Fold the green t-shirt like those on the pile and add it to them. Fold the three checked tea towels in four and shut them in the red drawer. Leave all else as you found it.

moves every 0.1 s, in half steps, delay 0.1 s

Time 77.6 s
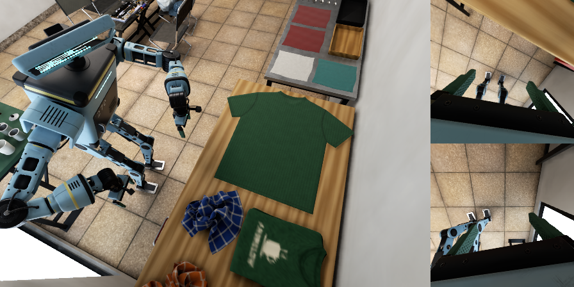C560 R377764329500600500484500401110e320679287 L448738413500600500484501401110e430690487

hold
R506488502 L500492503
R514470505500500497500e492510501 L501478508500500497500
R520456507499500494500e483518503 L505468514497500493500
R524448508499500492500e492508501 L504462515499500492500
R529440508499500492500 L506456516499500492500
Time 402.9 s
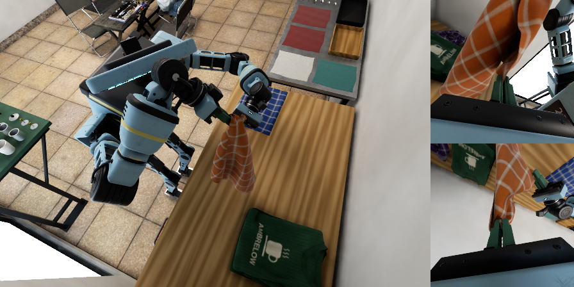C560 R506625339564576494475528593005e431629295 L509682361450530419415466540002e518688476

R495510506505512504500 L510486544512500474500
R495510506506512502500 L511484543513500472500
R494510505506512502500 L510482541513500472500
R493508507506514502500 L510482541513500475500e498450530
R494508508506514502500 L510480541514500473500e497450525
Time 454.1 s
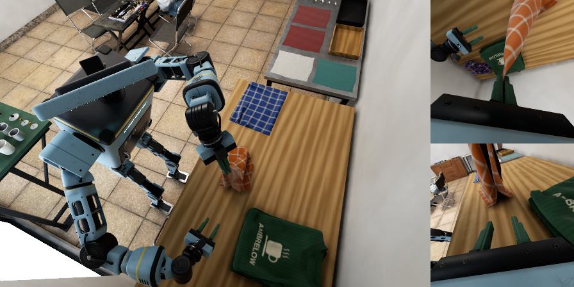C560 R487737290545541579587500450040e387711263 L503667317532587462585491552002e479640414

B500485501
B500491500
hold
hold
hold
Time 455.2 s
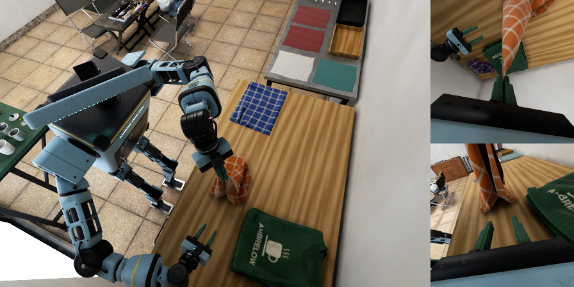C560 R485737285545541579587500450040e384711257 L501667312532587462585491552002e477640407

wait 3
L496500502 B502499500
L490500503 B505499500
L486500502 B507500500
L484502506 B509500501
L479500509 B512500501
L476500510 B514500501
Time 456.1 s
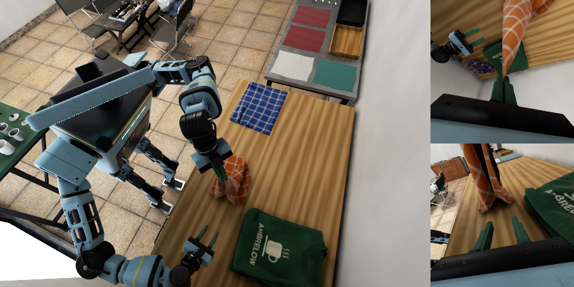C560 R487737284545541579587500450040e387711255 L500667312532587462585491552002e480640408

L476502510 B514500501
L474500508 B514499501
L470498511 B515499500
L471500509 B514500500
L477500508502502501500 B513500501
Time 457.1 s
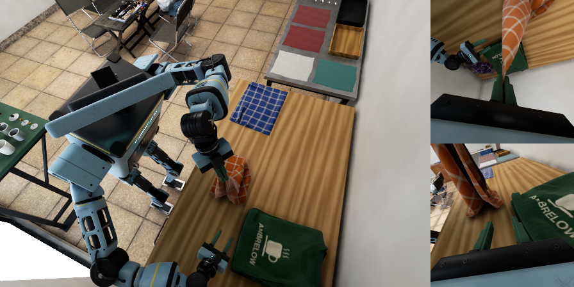C560 R501737279545541579587500451040e401711250 L501667312532587462585491552002e494638407

hold
hold
hold
hold
hold
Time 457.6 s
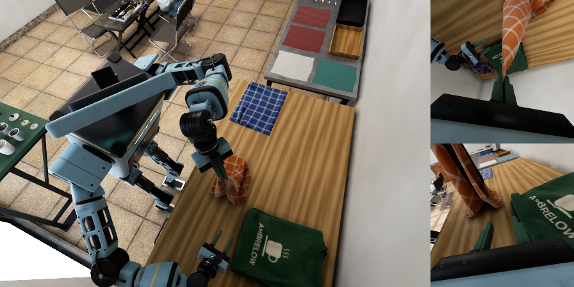C560 R501737279545541579587500451040e401711250 L500667312532587462585491552002e494638407

R513500517497494500500
R524500535496486502500
R535500547493482503500
R543500553493480503500
R543500556493480503500
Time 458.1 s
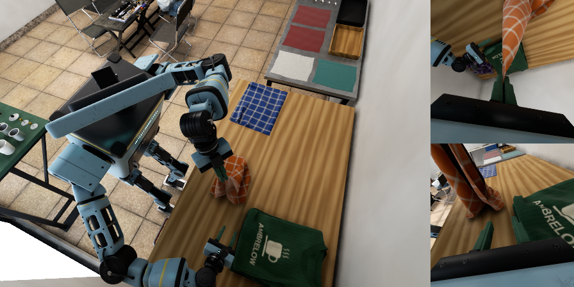C560 R506737286537544582591500459040e410710253 L501667312532587462585491552002e494638407

R540500554490480503500
R537500549492482501500
R529500538494486501500
R516500522496492502500
hold
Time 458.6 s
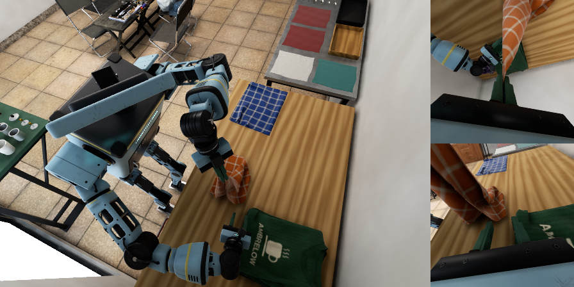C560 R517737299521550584597500475040e429707264 L501667312532587462585491552002e494638407

R498500499500500500500
hold
hold
hold
hold
R500500500500500500535
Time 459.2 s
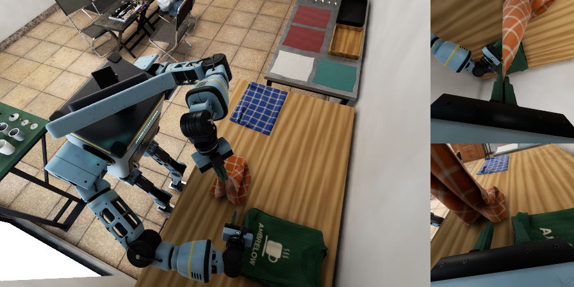C560 R517737300520550584597500477040e430706265 L501667312532587462585491552002e494638407

hold
hold
hold
hold
hold
R503506510500502500493
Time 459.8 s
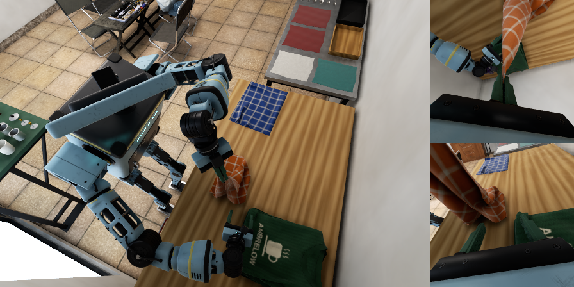C560 R517737300520550584597500477075e430706265 L501667312532587462585491552002e494638407

R506512519500502500482e500504503
R506516526500502500500e500506503
R506514529500504500488e498510506
R505516534e497514510
R506516536501504498496e499516509
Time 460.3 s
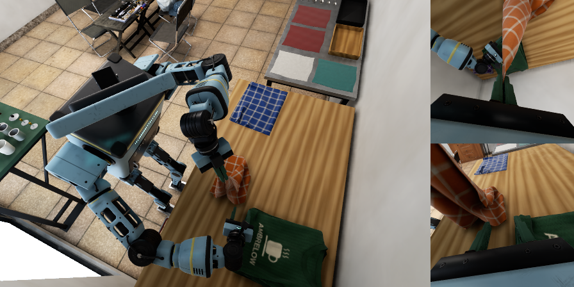C560 R518740306522550584597500475045e430708266 L501667312532587462585491552002e494638407

R505520541504506498500e494520508
R504518542506508499500
R500512537506508505500
R497510528506508509500
R495504521506510509500
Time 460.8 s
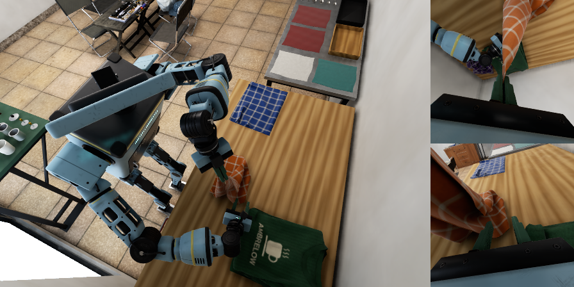C560 R520745316526547584595502469041e428713268 L501667312532587462585491552002e494638407

R492504519505510511500
R489504515503508510500
R489502509503508510500
R488502506503506510500
R489502505503504507500
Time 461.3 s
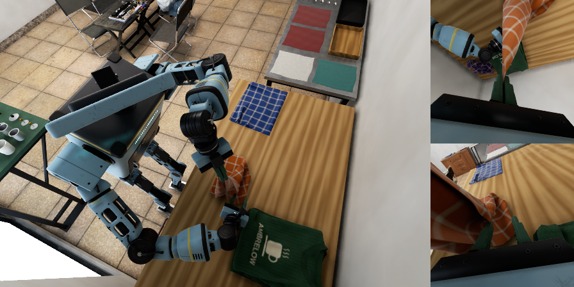C560 R517746321529547583591512461041e425716267 L501667312532587462585491552002e494638407

hold
hold
hold
R500498500497498493500
R500498500497494488500
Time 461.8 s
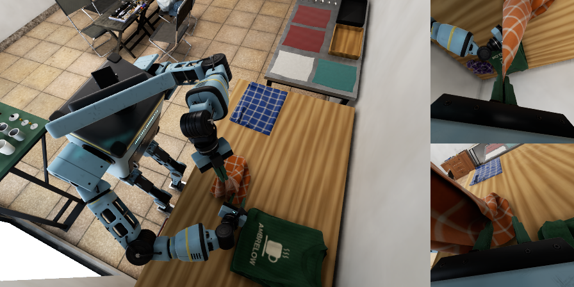C560 R516746321529547583590515460041e424716266 L501667312532587462585491552002e494638407

R499498502496492485500
R501498506494490481497
R503496507495488476500
R501496508495486476500
R500496510495486476500
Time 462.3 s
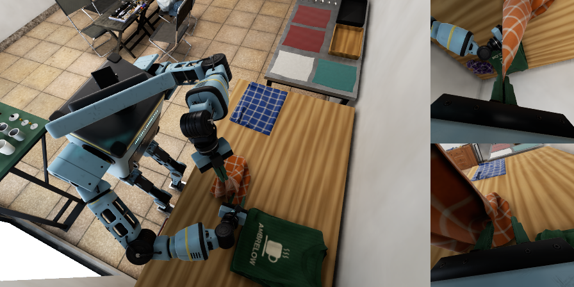C560 R516745322530546584594498467038e423717267 L501667312532587462585491552002e494638407

R501496513494488474500
R502496514496488475500
R503494512498488476500e502504504
R504494515499490477500e502504504
R504494518499492477497
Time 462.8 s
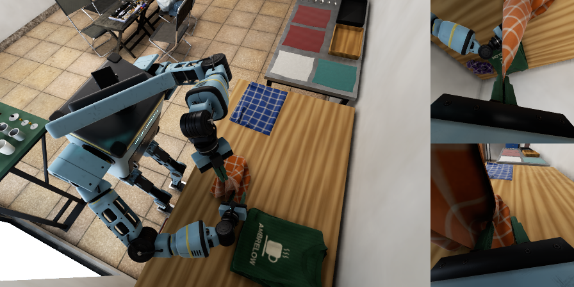C560 R517744326530542585594475479038e424719269 L501667312532587462585491552002e494638407

R504492518500492480500
R502496514502494484500
R503498507501496491500
hold
hold
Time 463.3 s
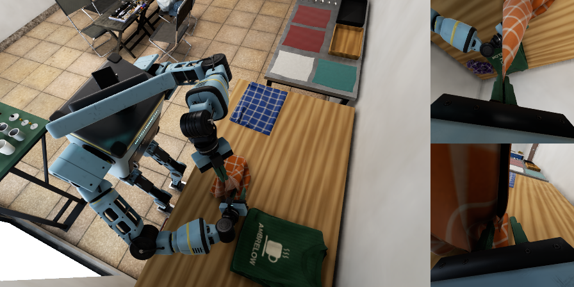C560 R518743329531537587590459485035e424721271 L501667312532587462585491552002e494638407

hold
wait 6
R498498503500500500497
R498494506
R498494506500500500493
R499494504500500500486
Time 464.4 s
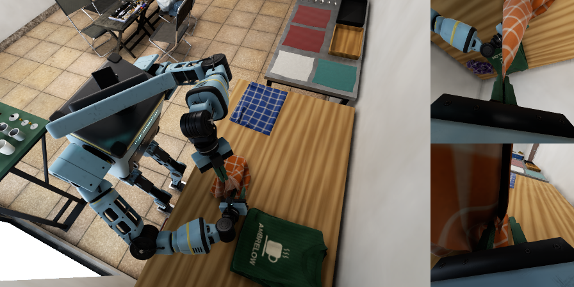C560 R517742330531537587590459486032e424721271 L501667312532587462585491552002e494638407

R499498504
R500498503
hold
hold
R500500500500500500492
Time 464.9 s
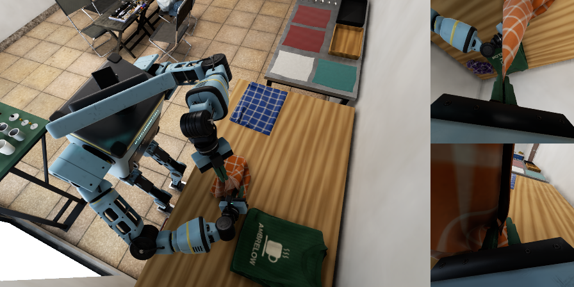C560 R517741331531537587590459486018e424721271 L501667312532587462585491552002e494638407

hold
hold
hold
R500500500500500500496
hold
R500500500500500500504
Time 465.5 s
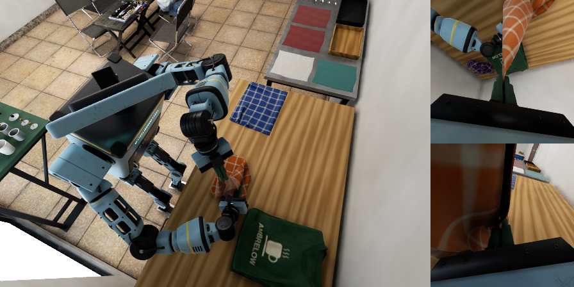C560 R517741331531537587590459486002e424721271 L501667312532587462585491552002e494638407

hold
R500500500500500500495
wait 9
R499500502
hold
hold
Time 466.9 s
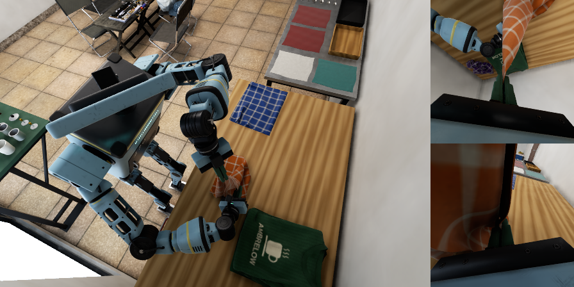C560 R517741331531537587590459486002e424721271 L501667312532587462585491552002e494638407

hold
R498500499500500500510
hold
R500500500
hold
R500500500500500500514
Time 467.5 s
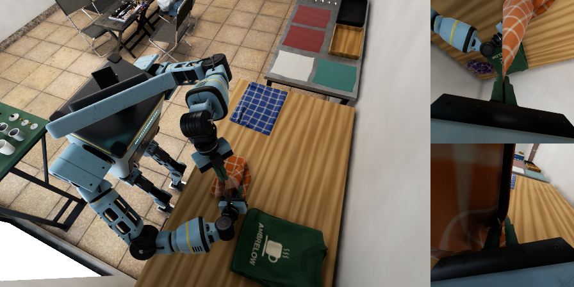C560 R517741331531537587590459486012e424721271 L501667312532587462585491552002e494638407

R498502496
R497502490500500500508
R494498484
R493494475 L504490505498498499500
R492488470 L515474513497494498500
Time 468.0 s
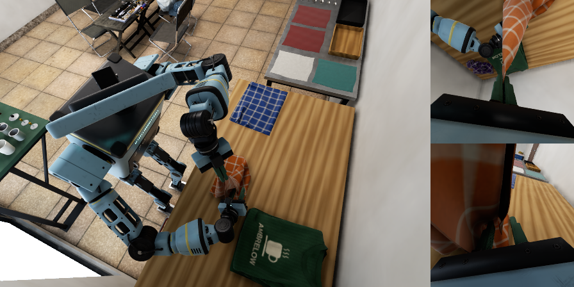C560 R516741328531537587590459485034e423721270 L501667312532587462585491552002e494638407

R490482463500500500503 L524458522495488496500
R489476457 L529448531494484498500
R487472453502502501500 L534440539491480499500
R486468448503506502500e475482467 L537434544491476499500
R482464443505512504500e464482461 L539432548492474497500
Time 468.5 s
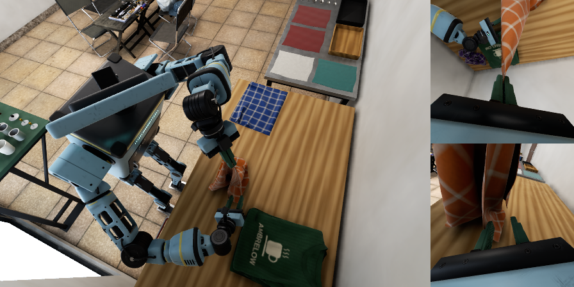C560 R513735317532537587590460484037e419718265 L509653320540584462576493565002e494633413

R480458436508518503500e452486460 L540430551491474496500
R478454435509522504500 L537432549488472496500
R477450439509524504500 L534438545487470498500
R480450456509526504500 L532444538488470499500e486474519
R484448474509526504500 L530446534486470499500e486474517
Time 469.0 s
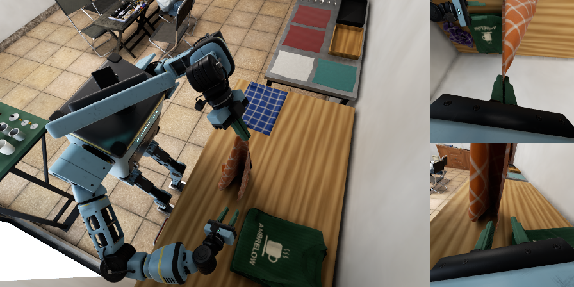C560 R507722300548532582586465463037e406714254 L519635333551579465556500583002e492626421

R487444491507524500500 L525450530484470501500e486478512
R492444501506524499500 L523454529484472501500
R494448508506524499500 L521458525484472501500
R493448513507524497500 L518464523486474502500
R494448518506522499500 L516470519487476501500
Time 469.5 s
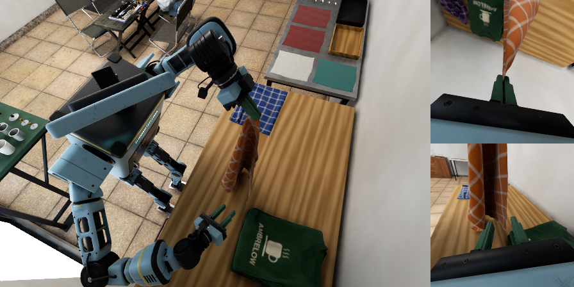C560 R504707299566528570575468442037e395709247 L526622341559574470531513594002e489620424

R498452523503520500500e493462483 L512474514487476501500
R500456527504518498500e499464484 L509478511489478502500
R500462527504516498500 L507484510490482500500
R501474523503510500500 L505492506493488500500
R500486510 L502494501
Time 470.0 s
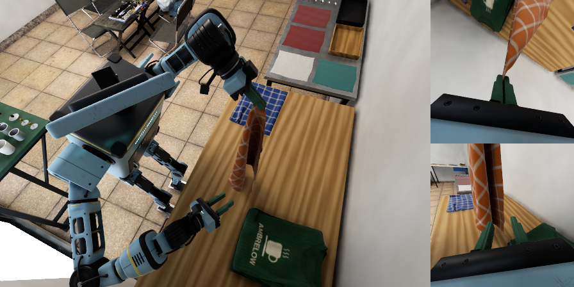C560 R504695306578524558563470429037e393700243 L528616345564572474513524596002e486618424

hold
hold
L500500500
B499501500
B497505500
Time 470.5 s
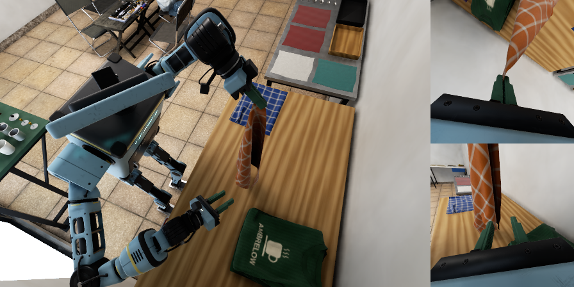C560 R504695306578524558563470428037e393699243 L529616345565572474512524596002e486617424

B495511500
B492518500
B490524500
B488527500
R500500503 B486531499
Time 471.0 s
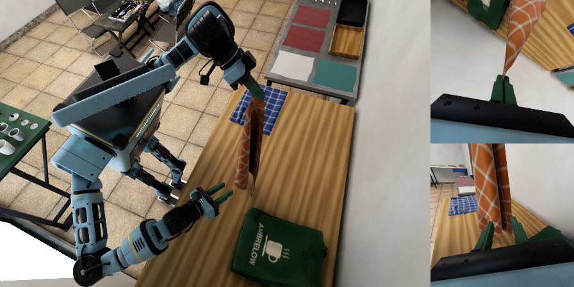C560 R503695316578524558563470428037e393699251 L528616355565572474512524596002e486617432

B485533499
B484534500
B485534500
B486532500
B487530500
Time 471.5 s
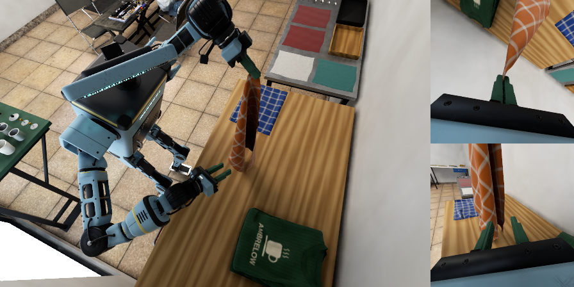C560 R502695336578524558563470428037e392700271 L527616375565572474512524596002e485617452

B488526500
B490522499
B492516499
B495511500
hold
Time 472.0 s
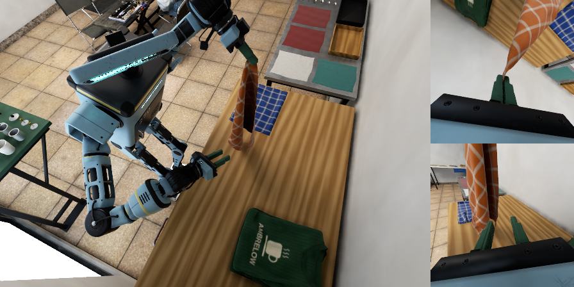C560 R501695350578524558563470428037e391700286 L526616389565572474512524596002e484617467

hold
hold
hold
hold
hold
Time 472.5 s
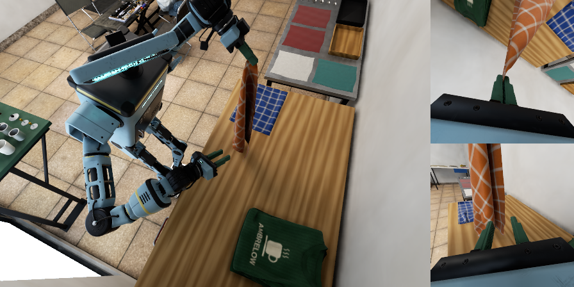C560 R502695350578524558563470428037e391700287 L526616388565572474512524596002e484617468

hold
hold
hold
hold
hold
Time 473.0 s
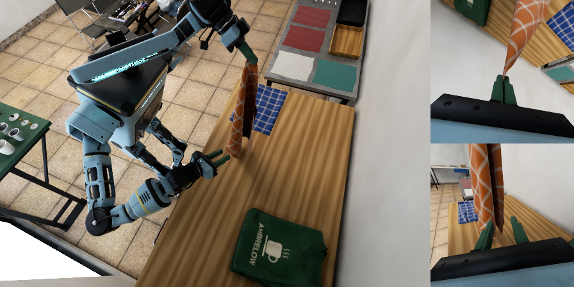C560 R502695350578524558563470428037e391700287 L526616389565572474512524596002e484617468

hold
hold
hold
hold
hold
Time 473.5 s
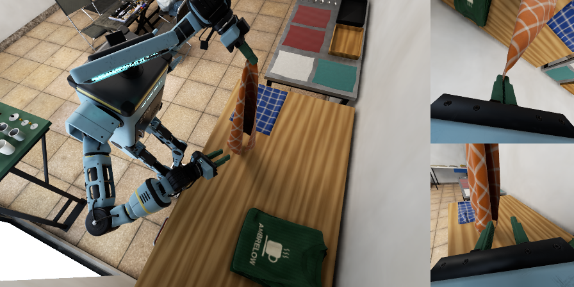C560 R502695350578524558563470428037e391700287 L526616389565572474512524596002e484617468

hold
hold
hold
hold
hold
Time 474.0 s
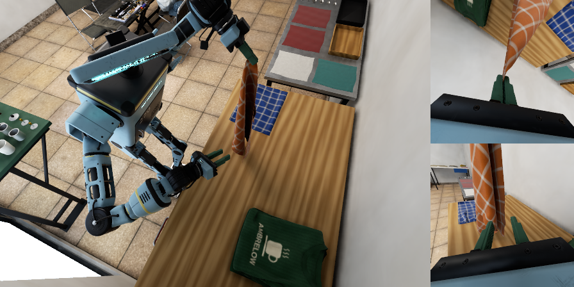C560 R502695350578524558563470428037e391700287 L526616389565572474512524596002e484617468

hold
hold
hold
hold
hold
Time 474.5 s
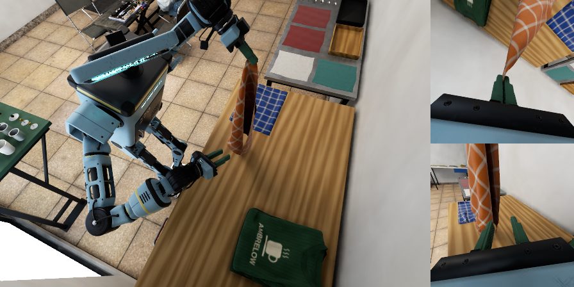C560 R502695350578524558563470428037e391700287 L526616389565572474512524596002e484617468

hold
hold
hold
hold
hold
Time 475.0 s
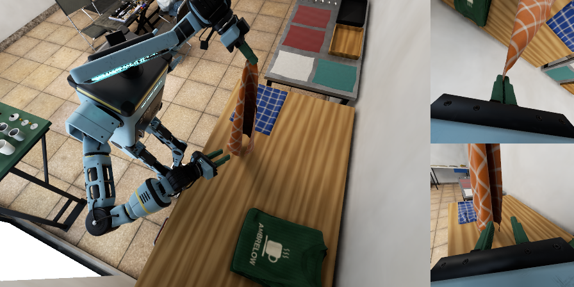C560 R502695350578524558563470428037e391700287 L526616389565572474512524596002e484617468

hold
hold
hold
hold
hold
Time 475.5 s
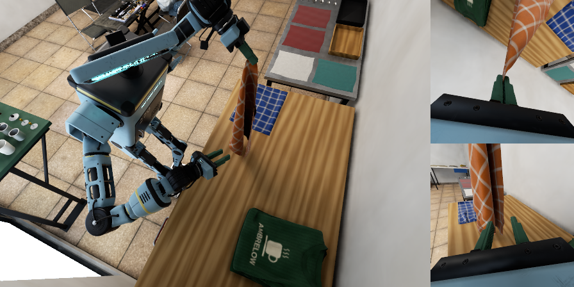C560 R502695350578524558563470428037e391700287 L526616389565572474512524596002e484617468

hold
L500500500486486505500
L500500500475472511500
L500500500468464514500
L500500500465460514500
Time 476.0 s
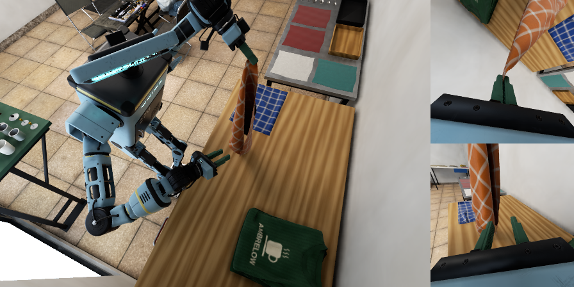C560 R502695350578524558563470428037e391700287 L526616389564572474497536593002e484618468

L500500500462458515500
L500500500460454518500
L500500500457452518500
L500498500454450519500e499498502
L500498500452446519500
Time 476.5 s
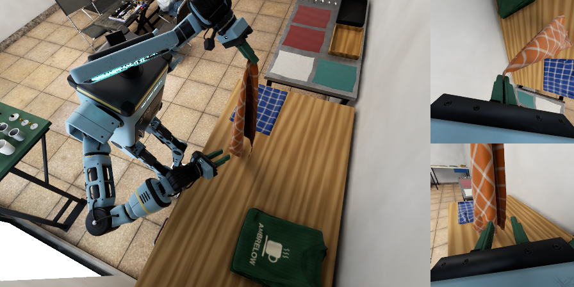C560 R502695350578524558563470428037e391700287 L526616388564572474455563563002e485619467

L499500502450444521500
L500502500449442523500
L502500501446440523500
L500500500445440522500
L500500500445438522500
